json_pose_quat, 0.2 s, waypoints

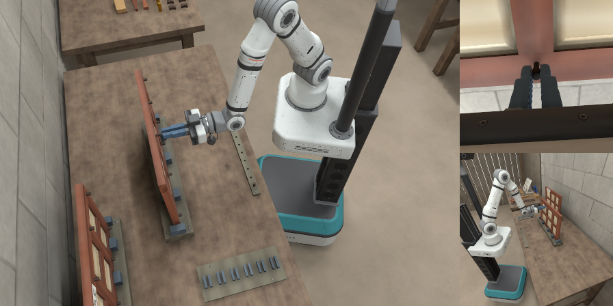R 507 372 312, 91 42 -1, -42 91 -1, 9. Base. Camera 177 1111 1334, 9 -56 -82, -99 -16 0
{"arm": {"position": [0.507, 0.372, 0.312], "rotation": [0.687, -0.154, 0.695, 0.149], "gripper": 0.009}, "base": [0.000, 0.000, 0.000]}

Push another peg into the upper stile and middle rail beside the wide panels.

{"arm": {"position": [0.513, 0.374, 0.312], "rotation": [0.682, -0.154, 0.699, 0.149], "gripper": 0.000}}
